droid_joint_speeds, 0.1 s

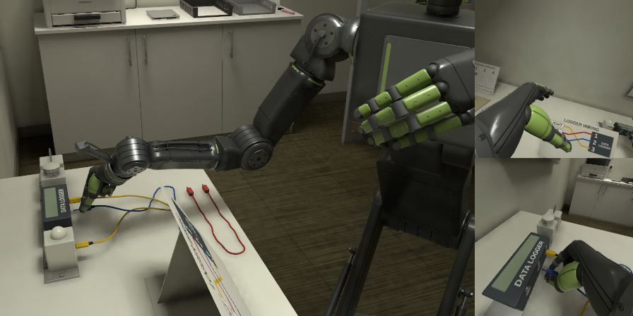R joints 19 24 22 75 -28 -82 109, 436 -638 55, 40 -29 -87, -60 -80 -1, 2, tips 18 34 124, 16 57 125, 7 45 62, -10 43 56, -22 42 51. L joints 64 22 -15 105 62 -89 56, 528 72 492, 4 -76 -65, -98 9 -16, 96, tips 15 12 123, 21 -106 124, 4 -106 125, -13 -107 122, -28 -104 102. Torso joints 446. Base. Camera 1120 249 719, -75 -49 -45, -56 83 2

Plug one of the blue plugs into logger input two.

[-0.42, -0.14, 0.09, 0.44, 0.02, -0.05, 0.06, 1.00, 0.000, 0.000, 0.000, 0.000, 0.000, 0.000, 0.000, 0.000, 0.000, 0.000, 0.000, 0.000, 0.000, 0.000, 0.000, 0.00, 0.00, 0.00, 0.00, 0.00, 0.00, 0.00, 0.00, 0.000, 0.000, 0.000, 0.000, 0.000, 0.000, 0.000, 0.000, 0.000, 0.000, 0.000, 0.000, 0.000, 0.000, 0.000, 0.001, 0.000, 0.000, 0.00]
